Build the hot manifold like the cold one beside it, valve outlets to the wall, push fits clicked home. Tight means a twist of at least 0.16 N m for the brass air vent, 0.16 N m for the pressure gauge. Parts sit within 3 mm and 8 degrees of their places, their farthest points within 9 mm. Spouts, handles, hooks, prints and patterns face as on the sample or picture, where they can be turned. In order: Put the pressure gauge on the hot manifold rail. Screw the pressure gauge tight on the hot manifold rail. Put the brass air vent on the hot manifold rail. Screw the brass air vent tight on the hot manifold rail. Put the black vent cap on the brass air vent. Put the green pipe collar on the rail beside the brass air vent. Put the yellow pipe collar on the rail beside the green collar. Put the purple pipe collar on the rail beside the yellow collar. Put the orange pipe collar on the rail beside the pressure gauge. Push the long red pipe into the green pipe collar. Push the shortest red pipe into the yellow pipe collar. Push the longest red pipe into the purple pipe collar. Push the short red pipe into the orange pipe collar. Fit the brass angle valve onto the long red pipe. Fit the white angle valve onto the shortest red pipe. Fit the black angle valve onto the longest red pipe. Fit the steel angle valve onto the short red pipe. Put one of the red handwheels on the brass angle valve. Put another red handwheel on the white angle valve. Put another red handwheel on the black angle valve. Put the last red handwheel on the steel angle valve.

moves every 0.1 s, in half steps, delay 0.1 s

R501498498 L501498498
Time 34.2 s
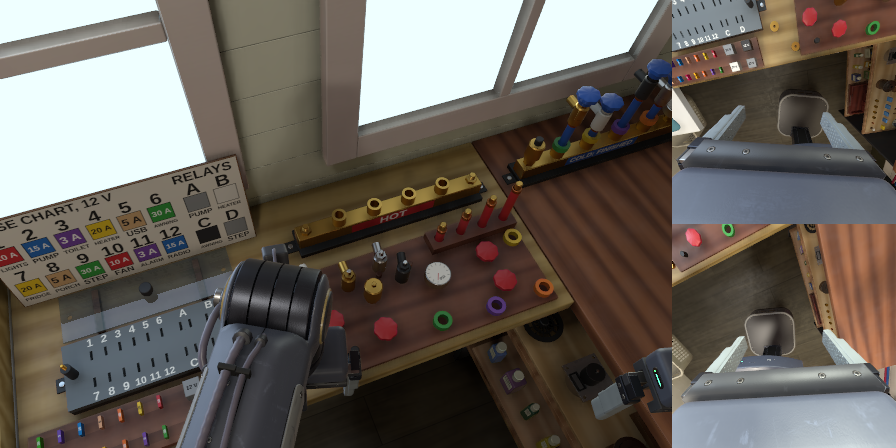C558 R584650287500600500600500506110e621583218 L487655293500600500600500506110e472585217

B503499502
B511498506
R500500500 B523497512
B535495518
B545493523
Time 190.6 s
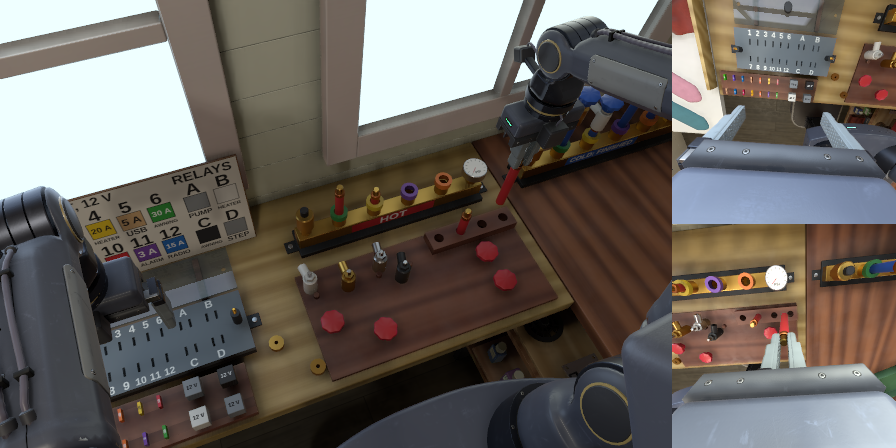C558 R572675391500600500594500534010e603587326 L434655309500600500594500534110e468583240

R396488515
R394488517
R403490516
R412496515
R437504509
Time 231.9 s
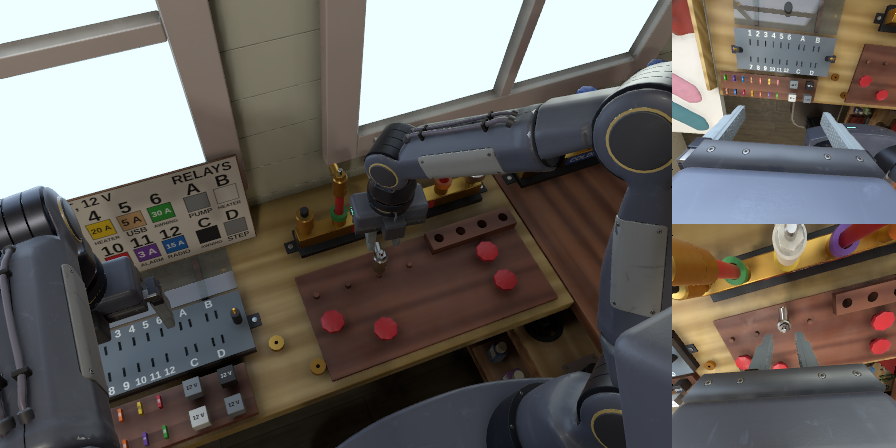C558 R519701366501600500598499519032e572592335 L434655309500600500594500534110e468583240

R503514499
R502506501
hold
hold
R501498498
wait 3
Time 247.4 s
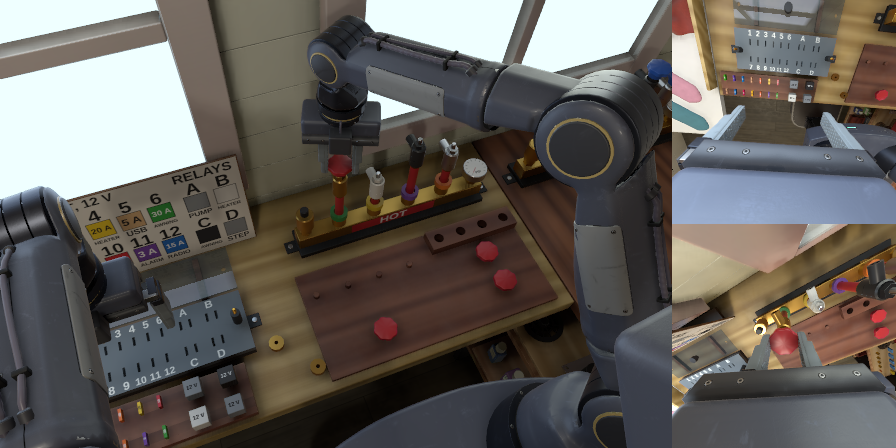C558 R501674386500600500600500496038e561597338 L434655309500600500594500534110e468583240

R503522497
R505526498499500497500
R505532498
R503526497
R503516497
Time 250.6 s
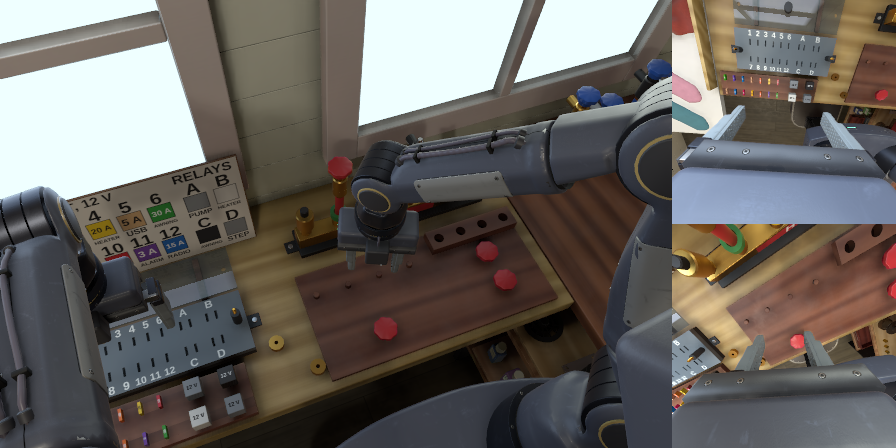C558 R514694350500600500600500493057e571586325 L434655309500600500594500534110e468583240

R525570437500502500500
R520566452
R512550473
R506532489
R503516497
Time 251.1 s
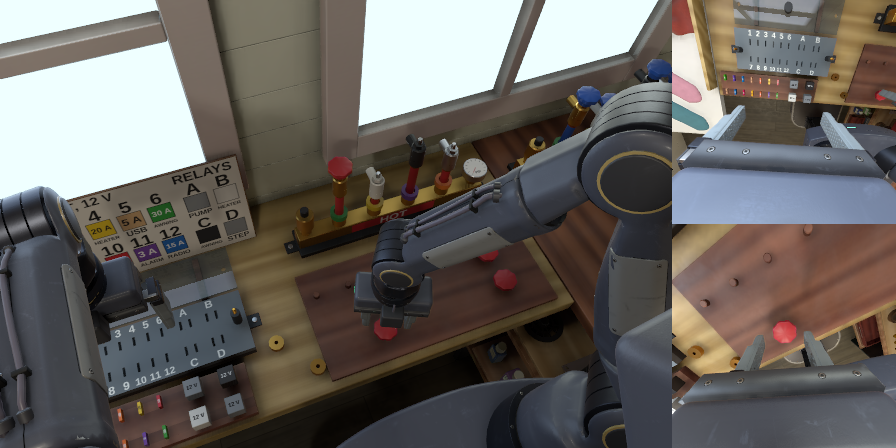C558 R520711335500600500600500491057e562588324 L434655309500600500594500534110e468583240

hold
R501500498
hold
hold
hold
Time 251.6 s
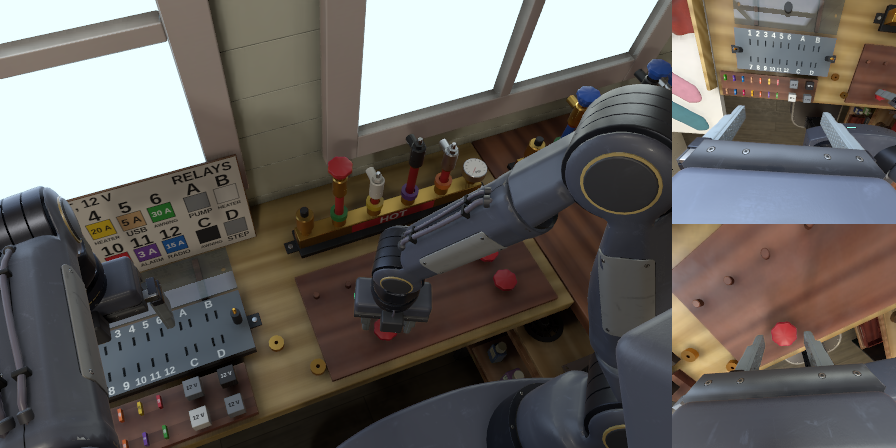C558 R520714335500600500600500491057e561589324 L434655309500600500594500534110e468583240

hold
R503512499
R503524499499500502500
R503528499
R503522499
R501512498
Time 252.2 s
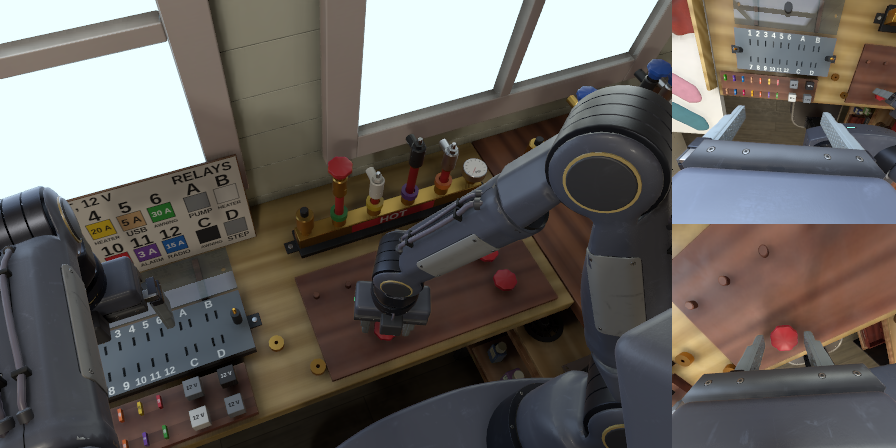C558 R520718335500600500600500491057e557591326 L434655309500600500594500534110e468583240

hold
hold
hold
R502498501500500500471
hold
R503500499
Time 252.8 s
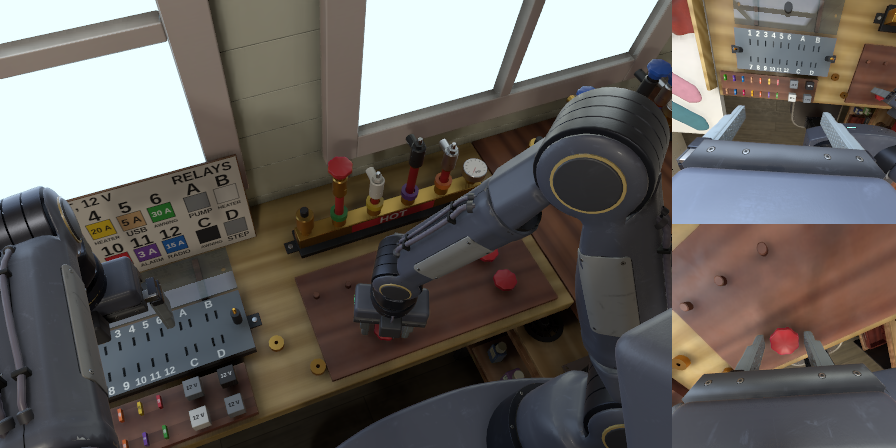C558 R520720335500600500600500491057e556592326 L434655309500600500594500534110e468583240

hold
hold
hold
R502492505
R501478515
R500458534
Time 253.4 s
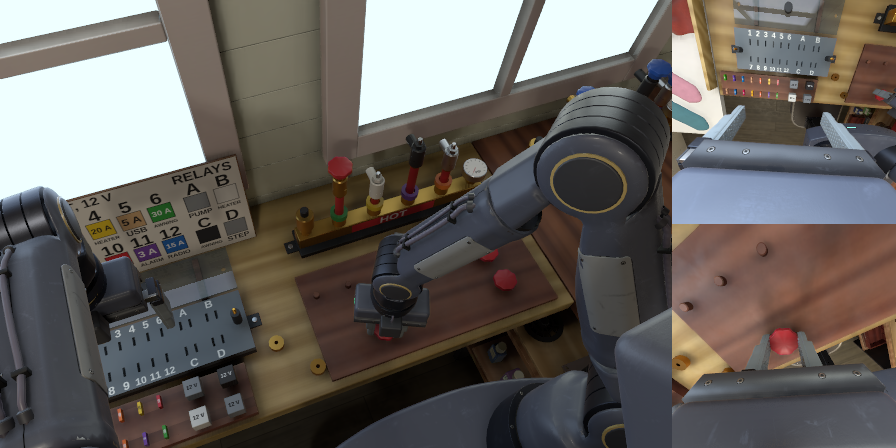C558 R520719335500600500600500491038e556592326 L434655309500600500594500534110e468583240

R500440558
R498428576500498500500
R500424583
R500424581500498500500
R498422582
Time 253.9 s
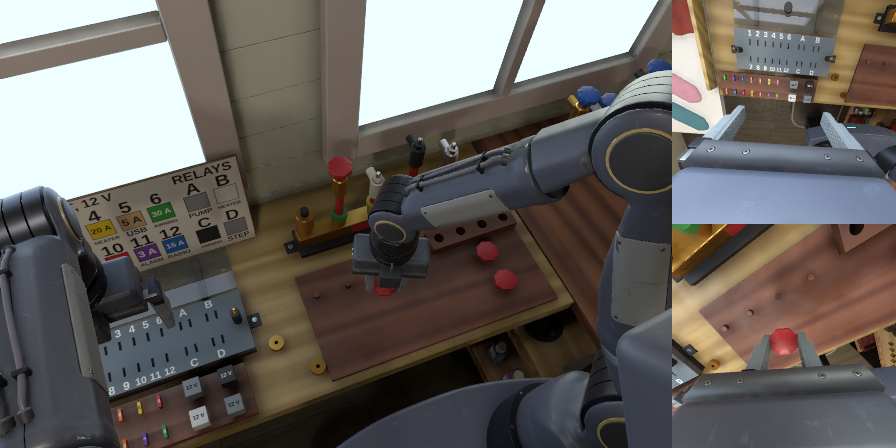C558 R519704351500600500600500492038e569589329 L434655309500600500594500534110e468583240

R498424580
R498422582502498501500
R498422582
R498424580500498500500
R498426580
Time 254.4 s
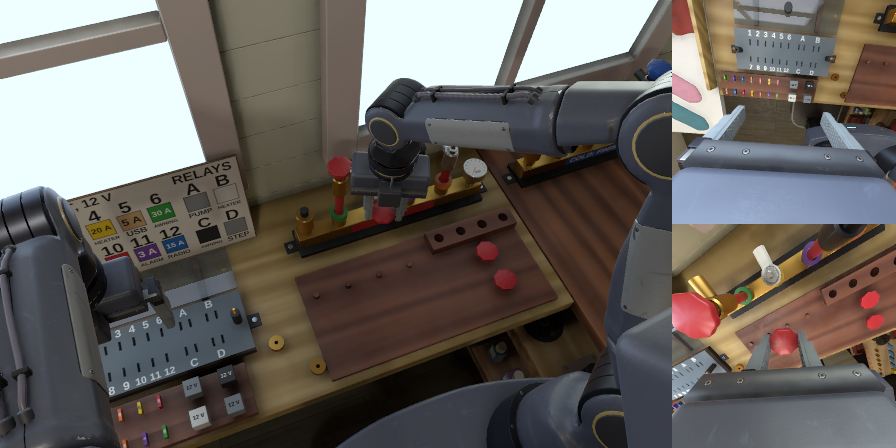C558 R518683373499600500600501494038e575589332 L434655309500600500594500534110e468583240

R499426585501498498500
R499462566
R501522539
R502554513
R501546503
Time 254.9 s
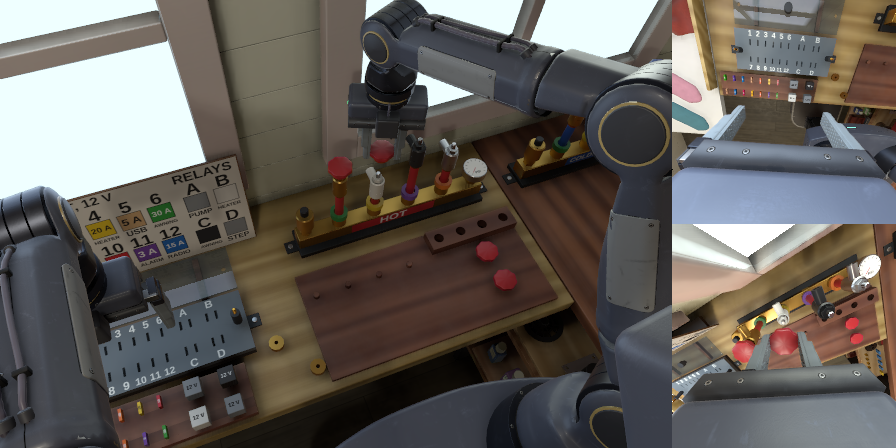C558 R518672391500600499600499495038e571594338 L434655309500600500594500534110e468583240

R501526498501500503500
R503512499
R503504499
hold
hold
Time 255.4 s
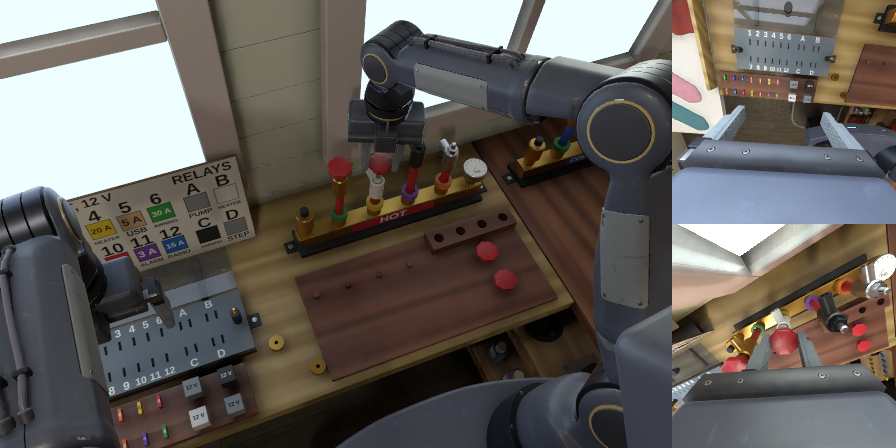C558 R518680392500600500600500495038e571595340 L434655309500600500594500534110e468583240

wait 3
R501504498
R501508498
R501514498
R503516499
R503514499
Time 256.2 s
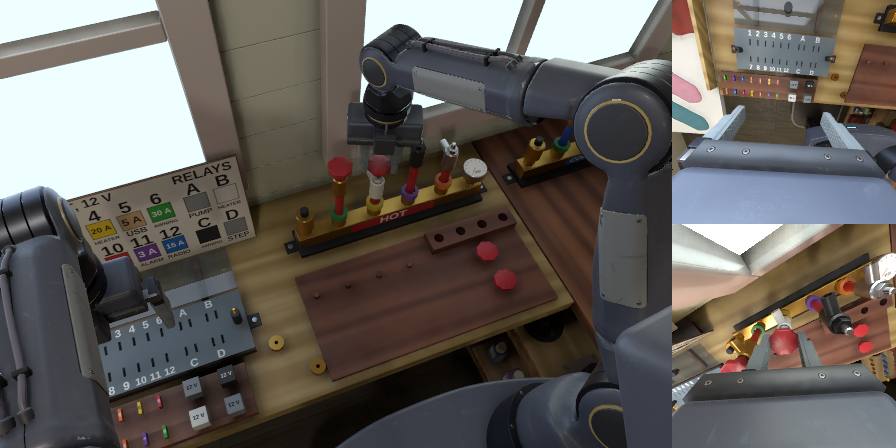C558 R517681392500600500600500495038e570595340 L434655309500600500594500534110e468583240

R503514499
R503518497
R503522497499500497500
R503528497
R503532497496500499500
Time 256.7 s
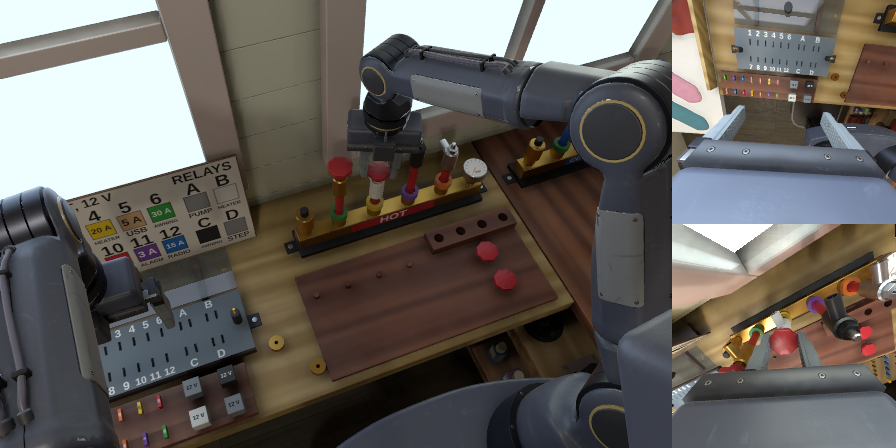C558 R517685392500600500600500495038e569596341 L434655309500600500594500534110e468583240

R503528497
R503518497498500499500
R503506497500500500500
R503496499
R501494498
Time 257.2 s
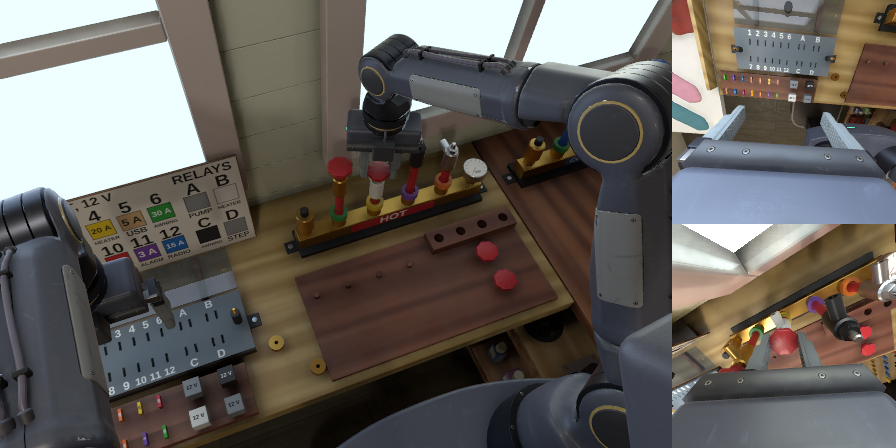C558 R517685392500600500600500495038e569596341 L434655309500600500594500534110e468583240

hold
R501494496502500501500
hold
hold
R501494498500500500519
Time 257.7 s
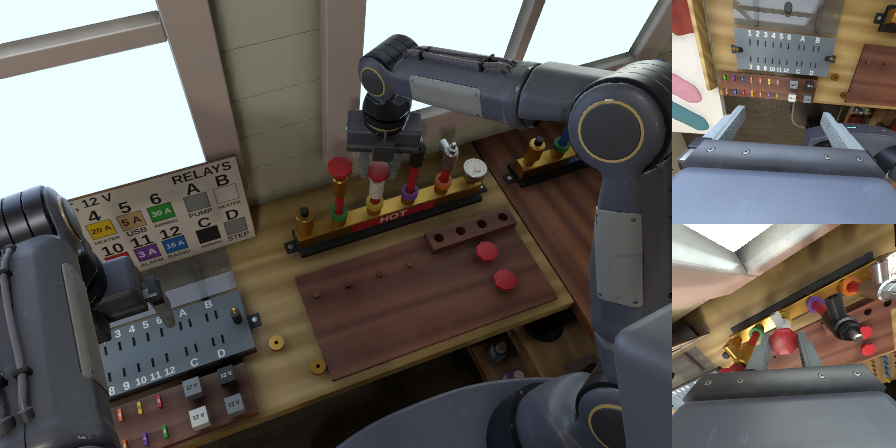C558 R517685392500600500600500495038e569596341 L434655309500600500594500534110e468583240

hold
hold
hold
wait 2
R503498499
R503482499
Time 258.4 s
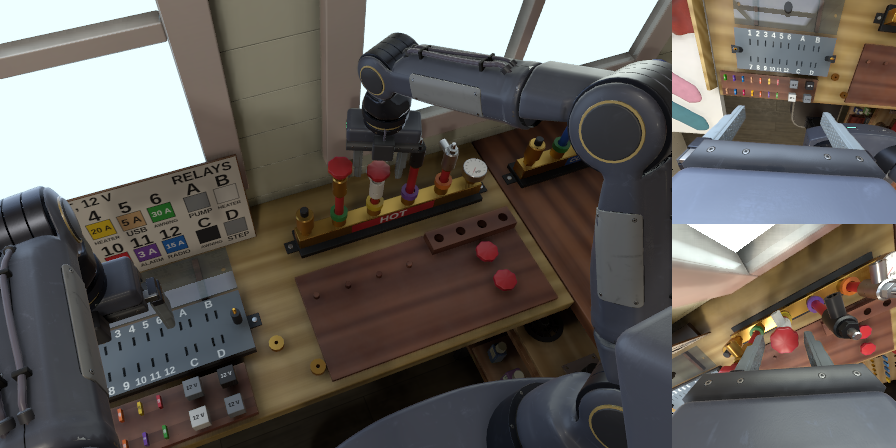C558 R517684392500600500600500495057e569596341 L434655309500600500594500534110e468583240

R508464496
R530458488
R558464476500498500500
R584482469
R597506463500496500500
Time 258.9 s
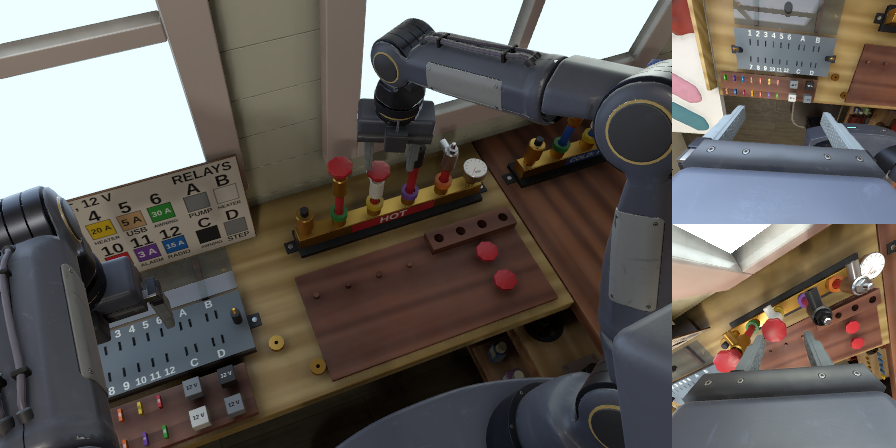C558 R523676390500600500600500496057e575592337 L434655309500600500594500534110e468583240

R600520460
R600524460498496499500
R597530461498496499500
R595538462500496500500
R588550464500496500500
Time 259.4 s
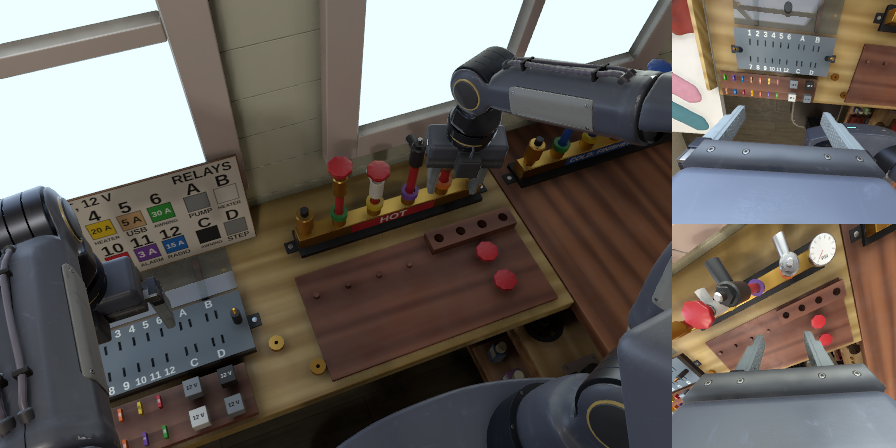C558 R549681380500600500600500499057e593585327 L434655309500600500594500534110e468583240

R577566469500496500500
R560580475
R543590482500498500500
R528586489
R515576493e484524550
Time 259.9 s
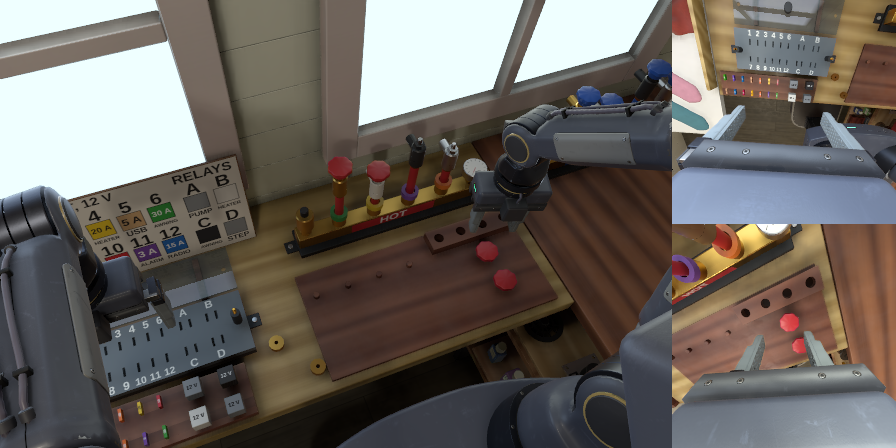C558 R567700373499600500600501502057e598586327 L434655309500600500594500534110e468583240

R506554496e487520540
R501532496
R501514498
R501506498
hold
